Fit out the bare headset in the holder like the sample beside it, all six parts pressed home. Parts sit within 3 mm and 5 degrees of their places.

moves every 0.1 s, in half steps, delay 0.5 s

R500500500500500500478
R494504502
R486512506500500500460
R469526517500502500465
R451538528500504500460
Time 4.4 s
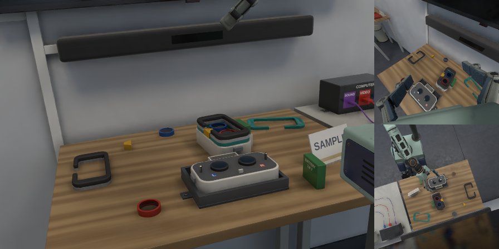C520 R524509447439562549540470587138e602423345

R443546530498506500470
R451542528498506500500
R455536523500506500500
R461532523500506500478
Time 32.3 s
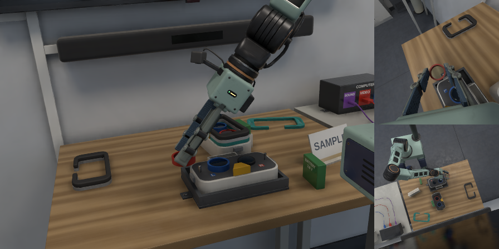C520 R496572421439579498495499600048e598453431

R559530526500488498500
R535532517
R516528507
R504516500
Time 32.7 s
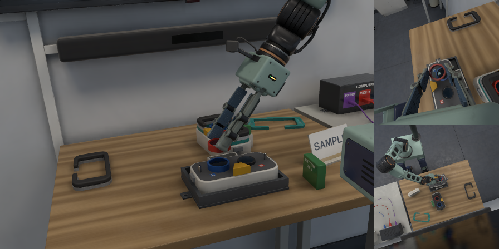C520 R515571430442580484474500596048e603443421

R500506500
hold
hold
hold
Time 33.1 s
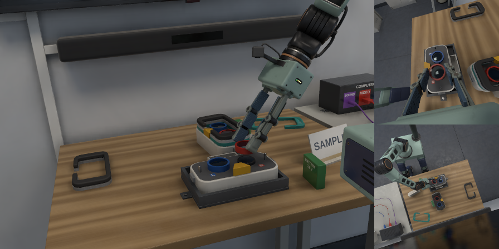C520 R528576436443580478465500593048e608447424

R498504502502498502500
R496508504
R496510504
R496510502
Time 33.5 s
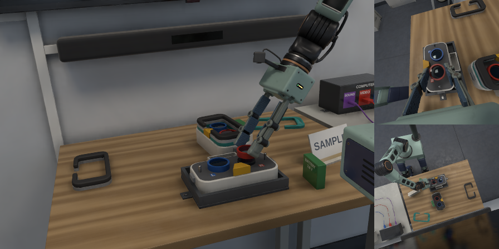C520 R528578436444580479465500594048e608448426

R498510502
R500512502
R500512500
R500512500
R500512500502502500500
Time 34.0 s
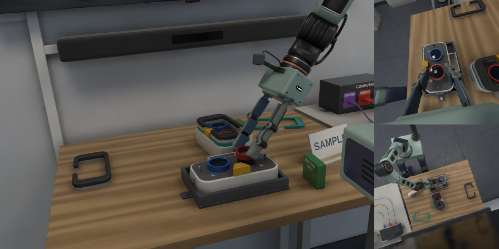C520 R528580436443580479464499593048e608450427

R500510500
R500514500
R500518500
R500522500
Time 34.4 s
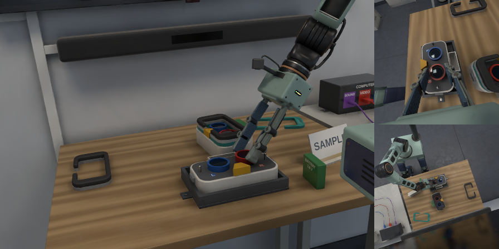C520 R527582436443580479464499593048e608452429

R498526502
R498530500
R498502502500500500500
R498498502500500498500
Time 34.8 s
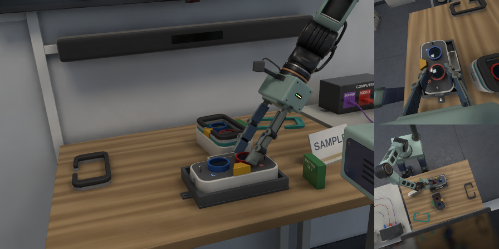C520 R527583436443579480464498593048e609453430

hold
hold
hold
hold
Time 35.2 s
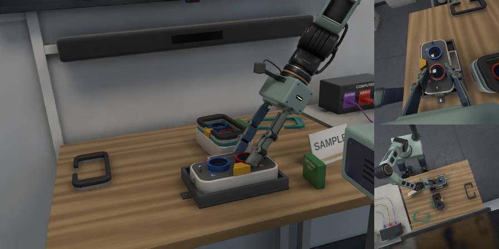C520 R528584436442579479464498593048e610455431

R500502500500500498510
R500502500500500498508
hold
hold
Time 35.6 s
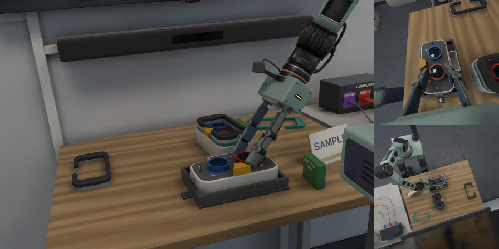C520 R527584436443579479464499593047e609454430

hold
R500494500
R500486500
R500476500
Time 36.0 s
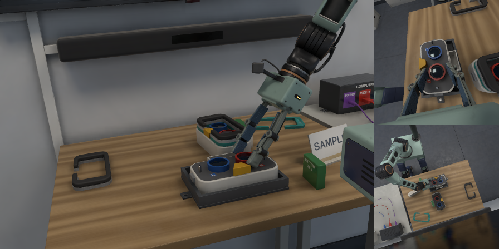C520 R527584437443580479464499593056e609453430

R500470500
R500480500
R500496500498500498500
hold
hold
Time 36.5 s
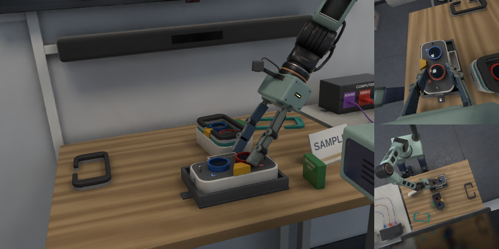C520 R527583436443580479464499593056e608452429

R500500500
R500500502500500502476
hold
R500500500500500500500
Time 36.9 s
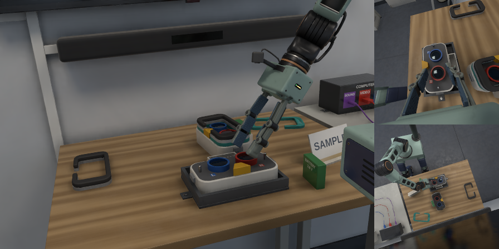C520 R527579436444580479464499593056e607449426

hold
hold
hold
hold
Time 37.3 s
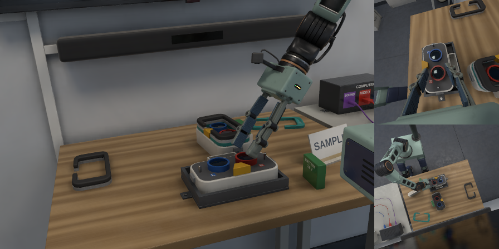C520 R527579437444580479464500593049e607449426

R500502500
R500504500
hold
hold
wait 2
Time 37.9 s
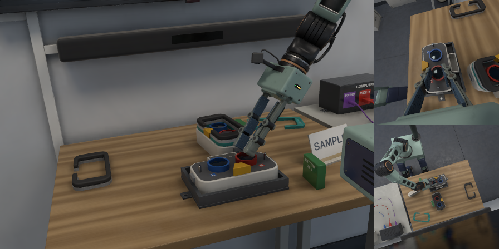C520 R527579437444580479464500593032e607449426

R500506500
R500510500
R500512500
R500512500
R500514500
R500518500
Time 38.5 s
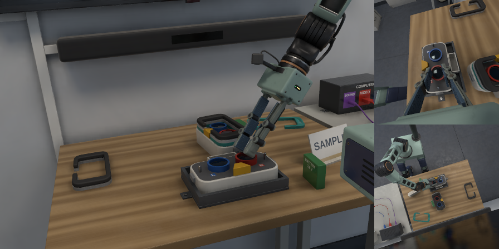C520 R527579437444580479464500593032e607449427

R500522500
R500526500500502498500
R500530500
R500534500
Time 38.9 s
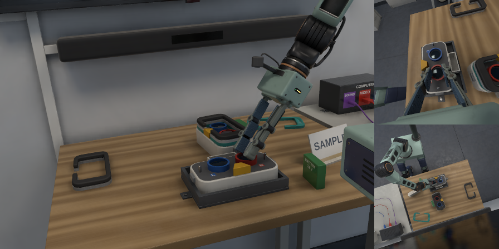C520 R527581437444580479464500593032e608451428

R498502502500500498500
hold
hold
hold
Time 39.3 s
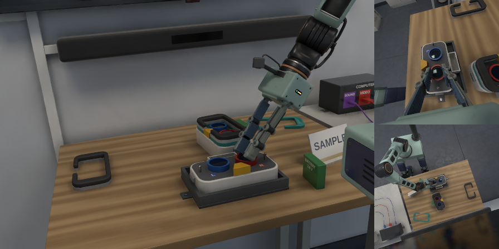C520 R527581436443579479464499593032e608452429

hold
hold
R502494500500500498500
R506480506
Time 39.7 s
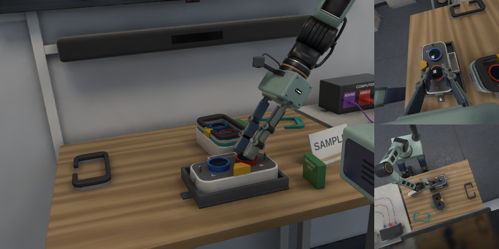C520 R527581437443579479464499593032e609451428

R517470531498504498500
R530468561498506500506
R541474583500508500500
R545482593500510500500
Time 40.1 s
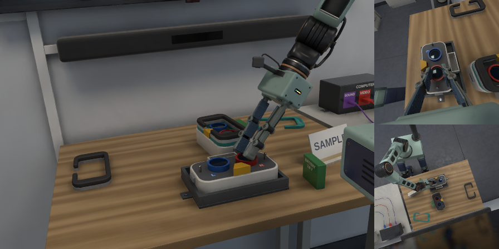C520 R527581437443579479464499593032e608451428

R547490597500512502500
R547496599500512502500
R547498595500514502500
R545500595500516502500
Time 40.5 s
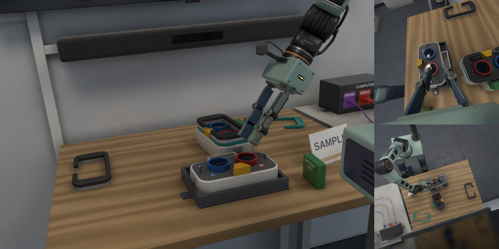C520 R532575446443580480467500594036e608447425

R545504597500516502500
R543508597500516502500
R543510599500516502500
R543512597500516500500e517546529
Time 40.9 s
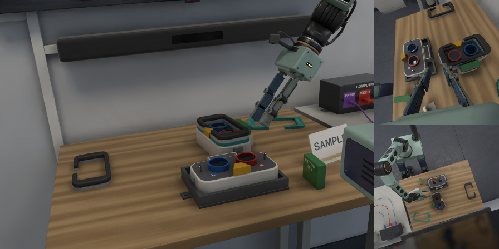C520 R542572467441579485475500597038e611450426

R541516597502516500500e515550530
R541518599502516502500
R539524597502516502500
R537528597502516502500
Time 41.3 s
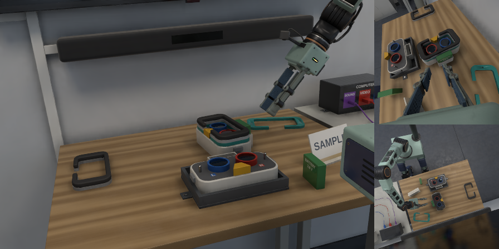C520 R552573488438578491487500599038e614457432

R533538597502514502500
R525546593502510500500
R514554576500508500500
R504556556502508500500
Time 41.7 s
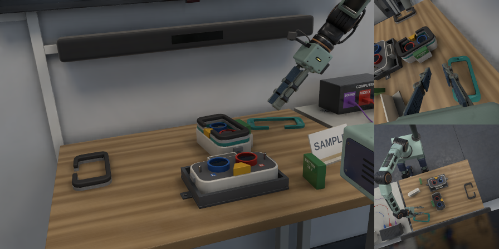C520 R561576509436577498498500600038e616469439

R497548534
R491532516
R492516506
hold
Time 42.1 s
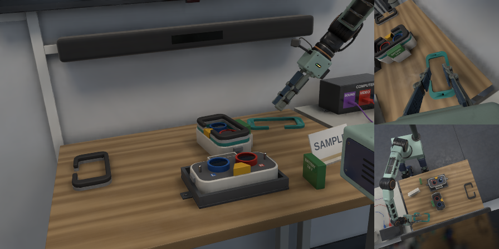C520 R568585529436577503506501600038e615488447

R500500500
hold
hold
R496504504
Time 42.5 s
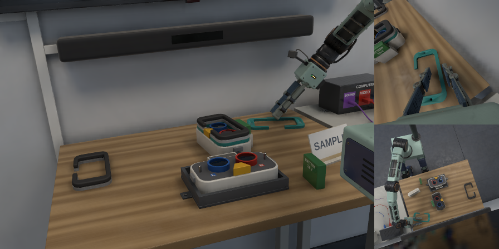C520 R567594535436577505509500600038e611504451

R494510508500502500500
R494514508
R494510506
R496506502
